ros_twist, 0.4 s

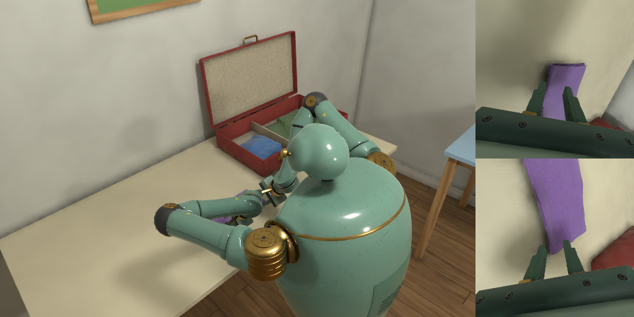R 465 -118 52, 58 -1 -81, 81 -1 58, 30. L 467 58 52, 59 -1 -80, 80 -2 59, 30. Base. Camera -329 657 1037, 63 -52 -57, -66 -75 -4

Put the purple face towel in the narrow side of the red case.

right_twist: {linear: {x: 0.000, y: 0.006, z: 0.043}, angular: {x: 0.10, y: 0.23, z: -0.22}}
right_gripper: {position: 0.033}
left_twist: {linear: {x: -0.012, y: 0.009, z: 0.049}, angular: {x: 0.01, y: 0.20, z: 0.01}}
left_gripper: {position: 0.030}
cmd_vel: {linear: {x: 0.000, y: 0.000}, angular: {z: 0.000}}
